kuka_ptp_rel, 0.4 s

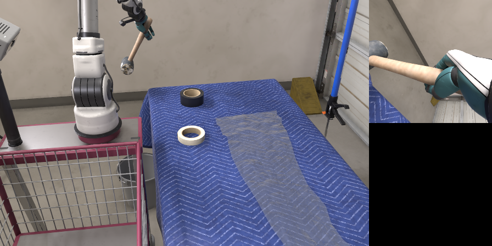R joints 7 14 -14 117 24 5 -61, 824 -316 1037, 8 -45 -89, 99 16 1, 0, tips 16 43 121, 21 51 124, 6 45 122, -12 54 119. Camera -902 -307 1596, 85 -9 -52, -11 -99 -2

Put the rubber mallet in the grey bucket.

PTP_REL {A1 -22.31, A2 2.88, A3 -12.19, A4 2.87, A5 -3.34, A6 -4.78, A7 9.37}
